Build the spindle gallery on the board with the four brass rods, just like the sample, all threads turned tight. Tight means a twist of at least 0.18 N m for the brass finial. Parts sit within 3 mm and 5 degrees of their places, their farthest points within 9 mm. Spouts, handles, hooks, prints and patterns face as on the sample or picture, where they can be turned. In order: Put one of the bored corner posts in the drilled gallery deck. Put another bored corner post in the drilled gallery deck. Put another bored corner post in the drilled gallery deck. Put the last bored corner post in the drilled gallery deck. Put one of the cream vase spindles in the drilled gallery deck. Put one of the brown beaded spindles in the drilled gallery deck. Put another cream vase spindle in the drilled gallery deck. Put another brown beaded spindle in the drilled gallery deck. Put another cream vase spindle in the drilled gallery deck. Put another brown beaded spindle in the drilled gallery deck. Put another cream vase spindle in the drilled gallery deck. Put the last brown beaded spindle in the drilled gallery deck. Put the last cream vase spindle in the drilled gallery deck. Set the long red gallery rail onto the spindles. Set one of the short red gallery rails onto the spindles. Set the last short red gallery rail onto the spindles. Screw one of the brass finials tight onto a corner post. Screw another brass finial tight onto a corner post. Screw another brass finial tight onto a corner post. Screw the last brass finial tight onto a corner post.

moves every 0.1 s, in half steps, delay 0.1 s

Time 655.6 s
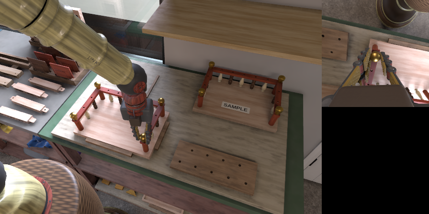C550 R478669358500600499401500512024e428516321

R498494499501504498517
hold
hold
hold
R497496497500502500500
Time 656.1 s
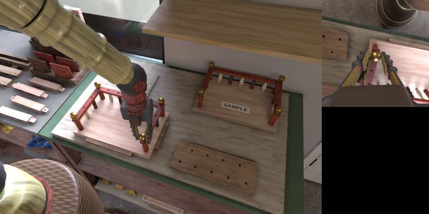C550 R478669358500600500401500513031e428516320

hold
R499498497
hold
hold
hold
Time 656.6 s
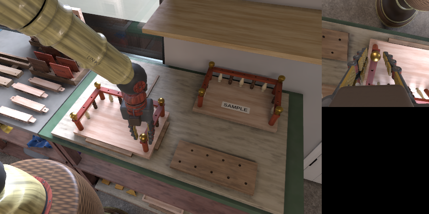C550 R478669358500600500401500514042e428516320

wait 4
R499486497
R499466497
R493444495
R485424489
